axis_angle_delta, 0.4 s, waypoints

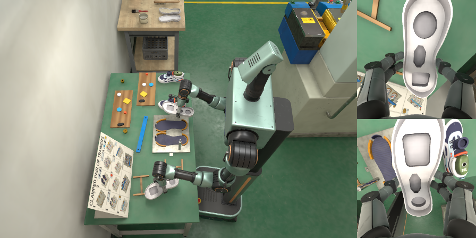R 385 -239 1046, 15 0 -99, -1 -100 0, 64, tips 0 -42 146, 12 42 147, -12 35 147. L 413 239 953, 1 0 -100, -55 83 0, 63, tips 0 47 145, 12 -32 147, -12 -35 146. Base. Camera 278 655 2323, 6 -54 -84, -99 -15 2

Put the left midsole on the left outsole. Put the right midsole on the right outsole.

right position: 0.0 0.1 0.0; gripper: 4.9; thumb: 0.0 0.9 -0.1; index: 0.0 -0.7 -0.1; middle: 0.0 -0.8 -0.1
left position: 0.0 0.1 0.0; rotation: -0.05 0.99 -0.10 0.4; gripper: 4.8; thumb: 0.0 -1.0 0.0; index: 0.0 0.8 -0.1; middle: 0.0 0.8 -0.1
base: -0.6 5.2 7.0
